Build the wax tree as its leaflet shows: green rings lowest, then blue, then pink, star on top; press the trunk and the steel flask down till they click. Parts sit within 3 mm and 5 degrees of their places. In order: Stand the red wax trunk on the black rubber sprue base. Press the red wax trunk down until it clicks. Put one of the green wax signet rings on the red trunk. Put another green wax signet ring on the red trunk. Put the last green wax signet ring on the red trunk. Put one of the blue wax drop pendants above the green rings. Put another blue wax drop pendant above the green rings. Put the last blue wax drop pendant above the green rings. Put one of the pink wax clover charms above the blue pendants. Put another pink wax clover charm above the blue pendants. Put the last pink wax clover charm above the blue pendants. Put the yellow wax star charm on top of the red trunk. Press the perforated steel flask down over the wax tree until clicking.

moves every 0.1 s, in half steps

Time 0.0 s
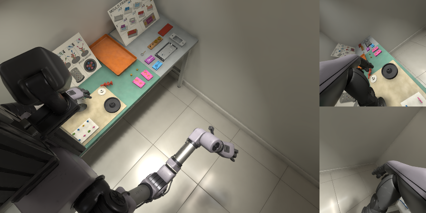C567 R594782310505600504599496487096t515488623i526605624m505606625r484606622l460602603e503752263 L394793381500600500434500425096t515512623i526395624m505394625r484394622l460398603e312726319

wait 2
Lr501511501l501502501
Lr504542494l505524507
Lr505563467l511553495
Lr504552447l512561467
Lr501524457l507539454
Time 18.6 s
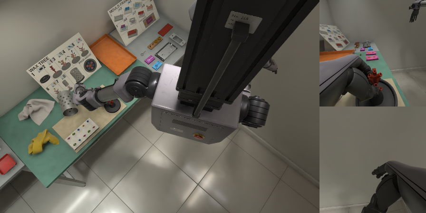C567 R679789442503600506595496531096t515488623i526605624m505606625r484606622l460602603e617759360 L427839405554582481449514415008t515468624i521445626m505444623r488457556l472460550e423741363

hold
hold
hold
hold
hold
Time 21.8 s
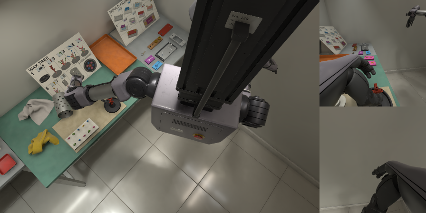C567 R678789442503600506595496531096t515488623i526605624m505606625r484606622l460602603e617759360 L426823405554579471444509417050t515486624i523421625m505421625r489460566l473462559e412726358

L491484466477520492500
L486494469478520494500
L487500480485514497500
L494500489492508498500
L499500498
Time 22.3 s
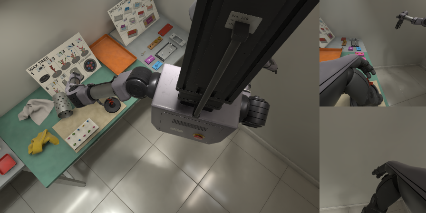C567 R679789442503600506595496531096t515488623i526605624m505606625r484606622l460602603e617759360 L424821398553571453434500425050t515486624i523421625m505421625r489460566l473462559e414729362

hold
hold
L498506501
L499514503
L499518503
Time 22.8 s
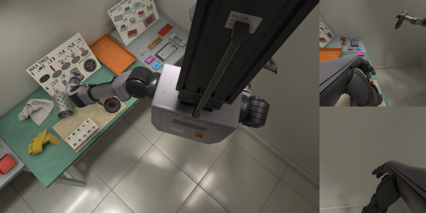C567 R678789442503600506595496531096t515488623i526605624m505606625r484606622l460602603e617759360 L423822398553570453434500425050t515486624i523421625m505421625r489460566l473462559e415731363

L500516500
L499514498
L503514496
L504516495
L504518495
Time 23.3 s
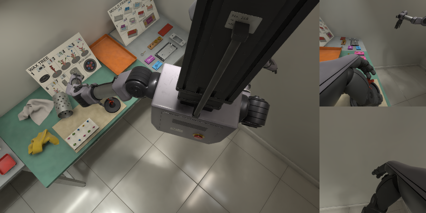C567 R678789442503600506595496531096t515488623i526605624m505606625r484606622l460602603e617758360 L423825398553570453433501425050t515486624i523421625m505422624r489460566l473462559e418735365

L503518494499500503500m500498502
L503516494
L502510495m500496503
L500504496
L498492496m500495503
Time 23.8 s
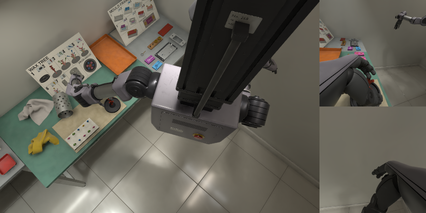C567 R678789442503600506595496531096t515488623i526605624m505606625r484606622l460602603e617759360 L423825398554571454433502426050t515486624i523421625m505422624r489460566l473462559e418735365

L499478498m500496503
L501466502
L498464501m500501499
L500476500m500502498
Lm500502498
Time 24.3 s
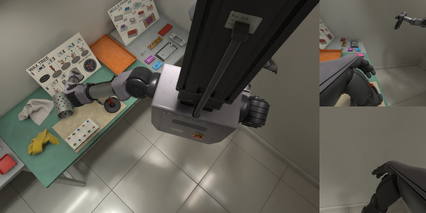C567 R678789442503600506595496531096t515488623i526605624m505606625r484606622l460602603e617759360 L423818398552571453433500426051t515486624i523421625m505420626r489460566l473462559e412726361

L500498500
hold
hold
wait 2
Lt500504501i500495501m500507497
Lt500513501i501486502m500525484
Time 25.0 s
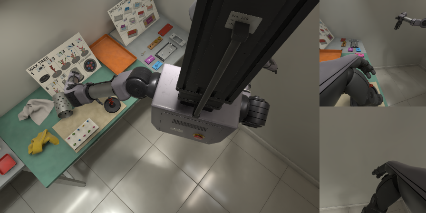C567 R679789442503600506595496531096t515488623i526605624m505606625r484606622l460602603e617759360 L423818398553571453433500425052t515488625i524418626m505425623r489460566l473462559e412726361

Lt500521500i502480501m500534465
Lt500521498i502481498m500526458
Lt500514497m500512467
Lm500503486
Lm500501494
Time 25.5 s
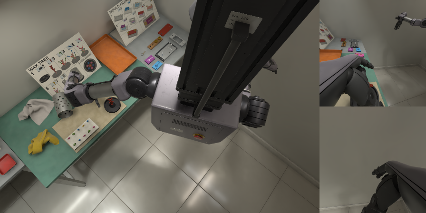C567 R678789442503600506595496531096t515488623i526605624m505606625r484606622l460602603e617759360 L423818398553571453433500425070t515511623i526396625m505457577r489460566l473462559e412726361

Li500499500m500500497
Lt501499501i500501501
L493506499495496507500t500490502i499507501
L482514501485492519500t500487502i499510501
L472520499480488527500t500485501i499511500
L470522498480486529500t500490500i499510500
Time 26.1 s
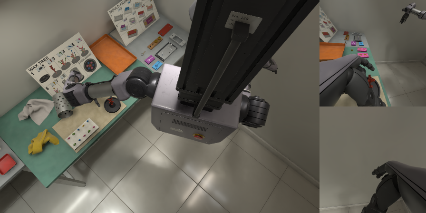C567 R678789442503600506595496531096t515488623i526605624m505606625r484606622l460602603e617759360 L420820398547572449438486423053t515499625i525406626m505457574r489460566l473462559e411725361

L470522498480486531500t500491500i499510500
L468522499481488533500t500491500i499511500
L468522499483488532500t500489500i499511500
L470522496483486532500t500490500i499511500
L469522494484484534500t500492500i499511500
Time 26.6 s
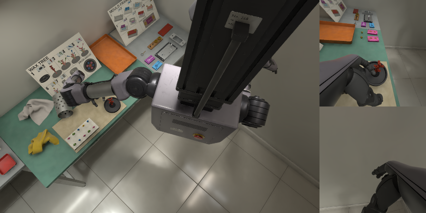C567 R679789442503600506595496531096t515488623i526605624m505606625r484606622l460602603e617759360 L411826397534574442456458421030t515484625i523422626m505457574r489460566l473462559e409722359

L468520492486486533500t500493500i499511500
L467520490486486533500t500492500i499511500
L467520490489484533500t500491500i499506500
L468518488490482535500t500490500i499506500
L469518485491484534500t500495500
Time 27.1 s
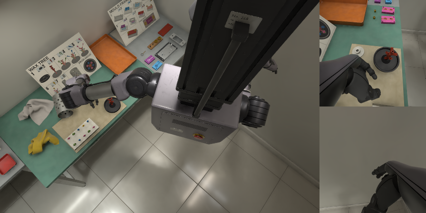C567 R679789442503600506595496531096t515488623i526605624m505606625r484606622l460602603e617759360 L402831394520575436483439423011t515472625i522436626m505457574r489460566l473462559e408721356

L472516481491484534500t500498499i500503499
L471516480494482535500t500498500i500501500
L471514477496482534500t500498500
L471512472496482534500
L473510471497484536500
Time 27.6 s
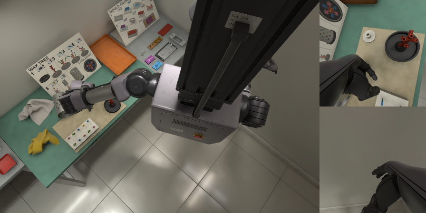C567 R679789442503600506595496531096t515488623i526605624m505606625r484606622l460602603e617759360 L394835388508575434515434426006t515468625i522439626m505457574r489460566l473462559e409722349

L471508468497484536500
L473508467498484535500
L473506462501482536500
L475504461504484537500
L475502461503484535500
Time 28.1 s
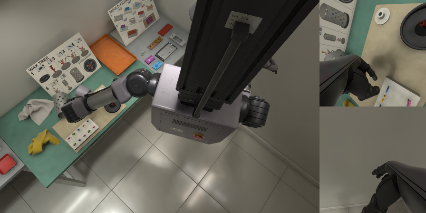C567 R679789442503600506595496531096t515488623i526605624m505606625r484606622l460602603e617759360 L386837379494575434546444431005t515468625i522439626m505457574r489460566l473462559e412725340

L475502463505484534500
L475502461506484536500
L475500459507484537500
L477500458508484536500
L477498458510486535500
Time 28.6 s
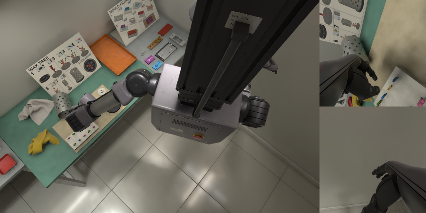C567 R679789442503600506595496531096t515488623i526605624m505606625r484606622l460602603e617759360 L379837370480575437570466437005t515468625i522439626m505457574r489460566l473462559e417730331

L480498459510486535500
L483500459511486533500
L485502460513486532500
L484502458514486534500
L487502459514488534500
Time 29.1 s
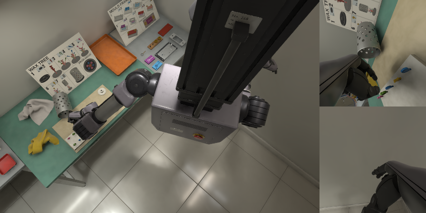C567 R678789442503600506595496531096t515488623i526605624m505606625r484606622l460602603e617759360 L374836359466573441584495446005t515468625i522439626m505457574r489460566l473462559e425736324

L489504463516488534500
L492506464518490533500
L494506467520490532500
L494508467520490532500
L496506480515494524500
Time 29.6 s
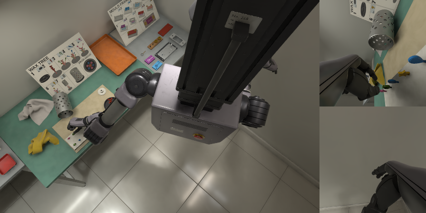C567 R679789442503600506595496531096t515488623i526605624m505606625r484606622l460602603e617759360 L371838350450570449585529456005t515468625i522439626m505457574r489460566l473462559e435744321

hold
L499500498
hold
hold
L500504500
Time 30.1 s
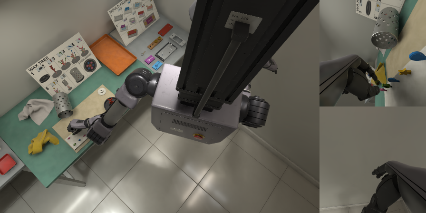C567 R679789442503600506595496531096t515488623i526605624m505606625r484606622l460602603e617759360 L371838349447569450584534458005t515468625i522439626m505457574r489460566l473462559e437745321

L497512499
L497522499
L500528500
L500528500
L500522500
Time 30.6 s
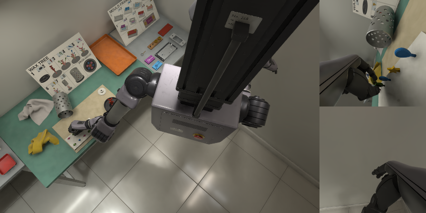C567 R679789442503600506595496531096t515488623i526605624m505606625r484606622l460602603e617759360 L370844349447569450584534458005t515468625i522439626m505457574r489460566l473462559e440750325

L500516500
L500510500
L500506500
hold
hold
Lt500499500i500502500
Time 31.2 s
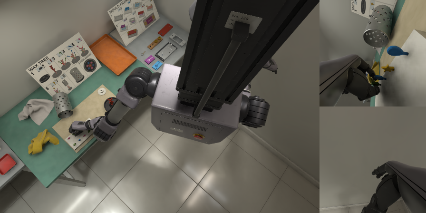C567 R678789442503600506595496531096t515488623i526605624m505606625r484606622l460602603e617759360 L370846349447569450584534458005t515468625i522439626m505457574r489460566l473462559e442752327

L500500500t500495500i500505500
Lt500494500i500506500
Lt500494500i500507500
Lt500494500i499507500
Lt500494499i500506499
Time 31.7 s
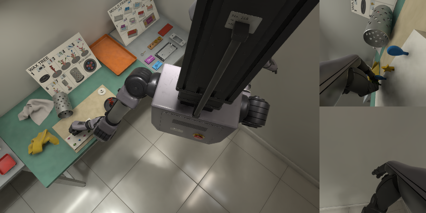C567 R679789442503600506595496531096t515488623i526605624m505606625r484606622l460602603e617759360 L370846349447569450584534458000t515461625i521446626m505457574r489460566l473462559e442752327

Li499507498
L500496500t501492497i500508497m500500497r500500497l500500498
L500490500
L500484500m500500497r500500497l500500497
L500482500t502491498m500500497r500500497
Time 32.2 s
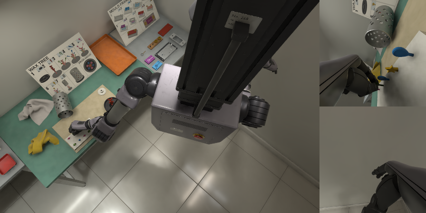C567 R679789442503600506595496531096t515488623i526605624m505606625r484606622l460602603e617759360 L370844349447569450584534458000t514461625i521451625m505457571r489460563l473462557e440751326

L500480500
L500480500m500500497r500499497l500499498
L500482500
hold
Lt503490497i500503499m500499498r500499499l500499499
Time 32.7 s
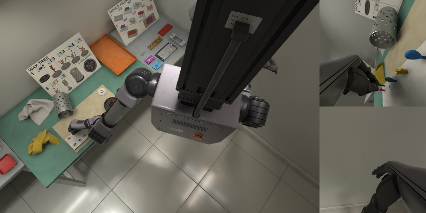C567 R678789442503600506595496531096t515488623i526605624m505606625r484606622l460602603e617759360 L371840349447569450584534458000t514461625i520452625m505457568r488459559l473462554e438747322

hold
hold
hold
hold
L497500499
hold
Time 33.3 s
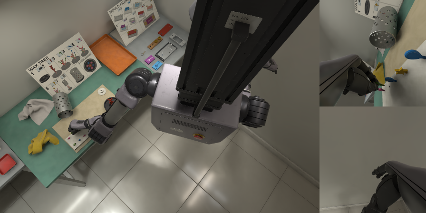C567 R679789442503600506595496531096t515488623i526605624m505606625r484606622l460602603e617759360 L370840349447569450584534458000t514460625i521451625m505456566r488458559l473461554e438747322

hold
hold
L514486504494510497500
L528472510485520494500
L540468515480526493500
L550476521477528492500
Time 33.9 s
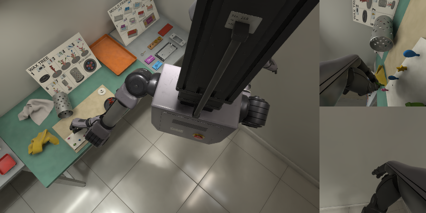C567 R678789442503600506595496531096t515488623i526605624m505606625r484606622l460602603e617759360 L374836350444567451581529448000t514460625i521451625m505456566r488458559l473461554e436742317

L570482528476528493500
L586486533477528495500
L596488539478528496500
L600490541478528498500
L600498546478528501500
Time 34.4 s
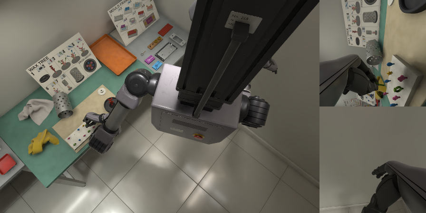C567 R678789442503600506595496531096t515488623i526605624m505606625r484606622l460602603e617759360 L397831360434559453563510423000t514460625i521451625m505456566r488458559l473461554e443743310

L597508550477528503500
L592518552476530502500
L583526553478532501500
L575526550478532498500
L575524550478534498500
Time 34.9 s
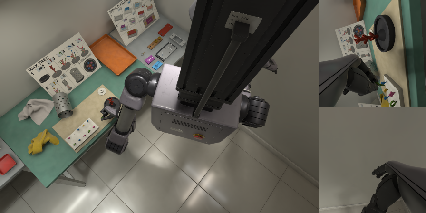C567 R678789442503600506595496531096t515488623i526605624m505606625r484606622l460602603e617759360 L419835374421549462540493409000t514460625i521451625m505456566r488458559l473461554e459753312

L574512553481534494500
L574502557483534493500
L568484563485534494500
L562472569485536494500
L545470566485532494500
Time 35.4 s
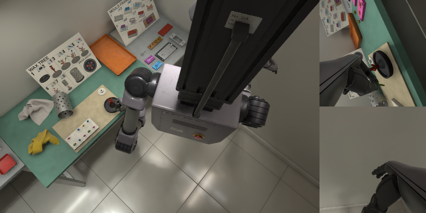C567 R679789442503600506595496531096t515488623i526605624m505606625r484606622l460602603e617759360 L438834390414547480510477403000t514460625i521451625m505456566r488458559l473461554e468757313

L528474564486530496500
L514488563485528497500
L500504559482526496500
L487518555479526495500
L477526549478526496500
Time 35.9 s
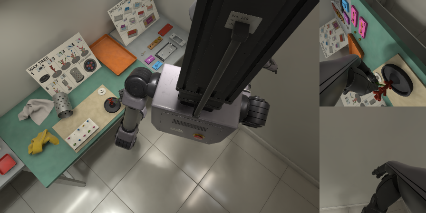C567 R679789442503600506595496531096t515488623i526605624m505606625r484606622l460602603e617759360 L440832406413548495485463409000t514460625i521451625m505456566r488458559l473461554e466759319

L471524534480522497500
L473518521483518498500
L482510510490510499500
hold
hold
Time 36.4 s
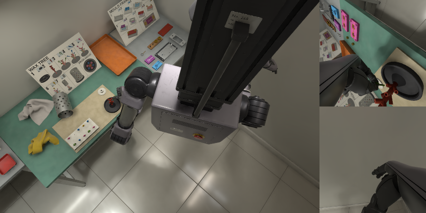C567 R678789442503600506595496531096t515488623i526605624m505606625r484606622l460602603e617759360 L435836412413549500473452417000t514460625i521451625m505456566r488458559l473461554e460760324

hold
hold
L500502500497500499500
L499504498495498498500
hold
hold
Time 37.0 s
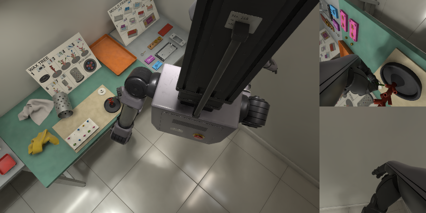C567 R679789442503600506595496531096t515488623i526605624m505606625r484606622l460602603e617759360 L435837412413550498473450417000t514460625i521451625m505456566r488458559l473461554e460760325

L498502496
L497506495
L494508494
L494506494
L494506494
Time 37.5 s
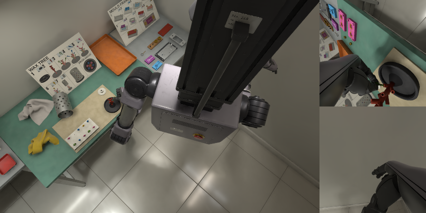C567 R679789442503600506595496531096t515488623i526605624m505606625r484606622l460602603e617759360 L434838411413550498474450417000t514460625i521451625m505456566r488458559l473461554e460760325

L496506493
L497506495
hold
L497502499
hold
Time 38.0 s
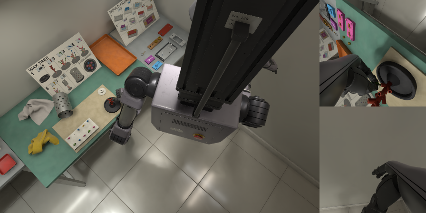C567 R678789442503600506595496531096t515488623i526605624m505606625r484606622l460602603e617759360 L433839410413550498473450417000t514460625i521450625m505456566r488458559l473461554e460760324

hold
hold
L502500499491504500500
L503502501484508500500t503493498i500503499
L501502502t501498500i500501500
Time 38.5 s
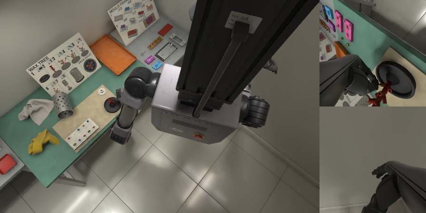C567 R679789442503600506595496531096t515488623i526605624m505606625r484606622l460602603e617759360 L433839410413550498471446421000t514460625i521450625m505456566r488458559l473461554e460760325

Lt500501500i500499500
hold
Lt500502499i500497500m500500502r500501502l500501502
Lt501504499i501495500m500501505r500501504l500501503
Lt501507499i501492500m500500505r500501505l500501504
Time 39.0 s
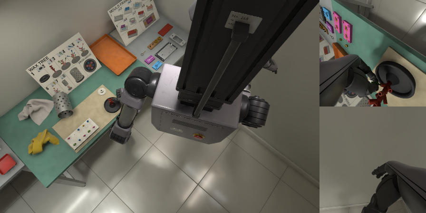C567 R678789442503600506595496531096t515488623i526605624m505606625r484606622l460602603e617759360 L433839410413550498471445422000t514462624i521447625m505456568r489459561l473462555e460760325

Lt501505500m500500505r500501505l500501503
Lt500502500l500501503
Lm500500503
L501498502r500500501l500500501
L507492508
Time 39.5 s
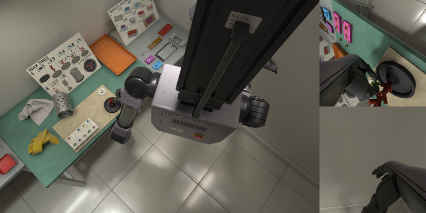C567 R678789442503600506595496531096t515488623i526605624m505606625r484606622l460602603e617759360 L434839410413550498471445422003t515467624i522441626m505456574r489460566l473463559e460760325

L513486516
L517482518503498501500
L517482514507494501500t500502500i500498500
L516478500515486499500
L516472484521478497500
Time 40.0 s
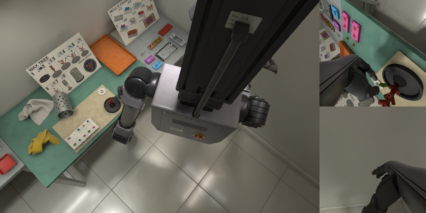C567 R679789442503600506595496531096t515488623i526605624m505606625r484606622l460602603e617759360 L438834412414550495476451416006t515468624i522439626m505456574r489460566l473463559e462761325

L515460460522472495500
L509452445521470493500
L497454436519468494500
L487462434519468497500
L473474433518468499500
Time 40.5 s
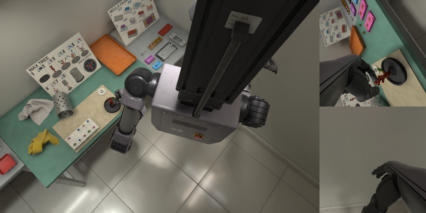C567 R679789442503600506595496531096t515488623i526605624m505606625r484606622l460602603e617759360 L438824399419556483496467406006t515469624i522439626m505456574r489460566l473463559e462755312

L462488434518466499500
L450502434518466499500
L444512435519466501500
L438520436517468502500
L433522436520466503500
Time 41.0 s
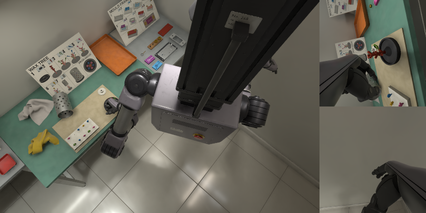C567 R679789442503600506595496531096t515488623i526605624m505606625r484606622l460602603e617759360 L426825381426561470525483405006t515469624i522439626m505456574r489460566l473463559e454747306

L427524433522466502500
L425524429522466502500
L425520429519468501500
L427516433519468501500
L423514430522468502500
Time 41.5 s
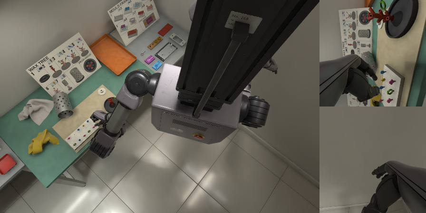C567 R678789442503600506595496531096t515488623i526605624m505606625r484606622l460602603e617759360 L405831361437567460555502416006t515469624i522439626m505456574r489460566l473463559e443739305

L425514429522468502500
L425514429520468503500
L425512434520468503500
L427512437522468504500
L432512437522468504500
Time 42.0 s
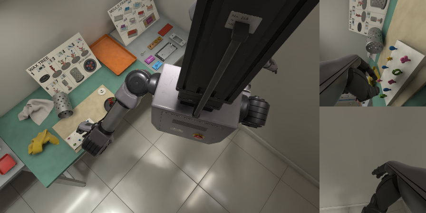C567 R678789442503600506595496531096t515488623i526605624m505606625r484606622l460602603e617759360 L386835343447573457576518437006t515469624i522439626m505456574r489460566l473463559e437734306

L440514439522470504500
L445512445522470504500
L456510456522472504500
L467508468520478503500
L483506482510488501500
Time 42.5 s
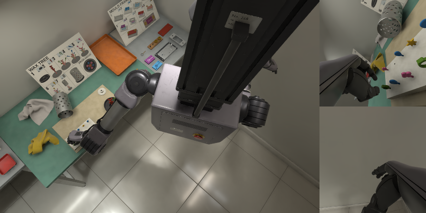C567 R678789442503600506595496531096t515488623i526605624m505606625r484606622l460602603e617759360 L375838332454580460587529460006t515469624i522439626m505456574r489460566l473463559e435734308

hold
L500500500500498500500
hold
hold
L503508501500502500500
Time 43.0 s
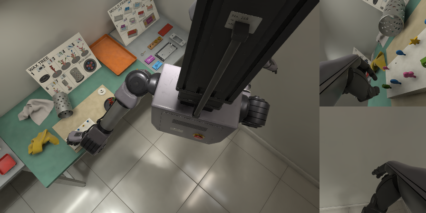C567 R678789442503600506595496531096t515488623i526605624m505606625r484606622l460602603e617759360 L374838331455580460588530462006t515469624i522439626m505456574r489460566l473463559e435734308

L504516503
L503526501
L501528502
L500524500
L500520500
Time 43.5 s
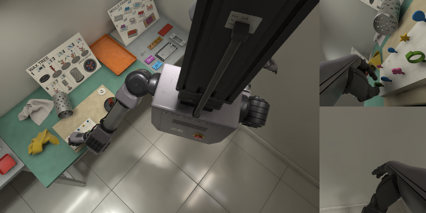C567 R679789442503600506595496531096t515488623i526605624m505606625r484606622l460602603e617759360 L375844331455580460587530462006t515469624i522439626m505456574r489460566l473463559e438740311

L500514500
L500510500
hold
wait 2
Lt500497500i500503500
Lt500495500i499505500
